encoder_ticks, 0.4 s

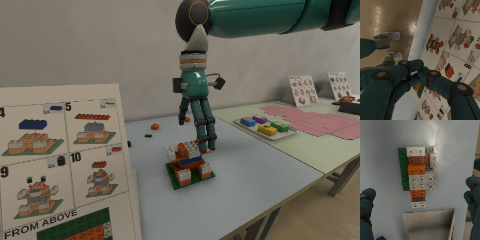R joints 74 76 -67 120 90 -83 -102, 382 -255 143, -4 0 -100, -95 30 4, 126, tips 0 -75 146, 12 74 146, -12 74 146. L joints 129 63 -116 124 -68 60 70, 359 154 217, -1 0 -100, 100 -4 -1, 0, tips 0 5 144, 12 -3 146, -12 -3 146. Torso joints 480. Base. Head -38 23. Camera 180 -56 291, 72 -57 -39, -62 -78 0
2890,2910,1284,3409,3076,1098,885,126,0,-75,146,12,74,146,-12,74,146,3514,2764,730,3459,1271,2732,2840,0,0,5,144,12,-3,146,-12,-3,146,480,0,0,2048,1612,2308

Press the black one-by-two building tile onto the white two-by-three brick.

2890,2910,1284,3409,3076,1098,885,126,0,-75,146,12,74,147,-12,74,147,3514,2764,730,3459,1271,2732,2840,0,0,4,144,12,-2,146,-12,-2,146,480,4,-41,2079,1612,2308
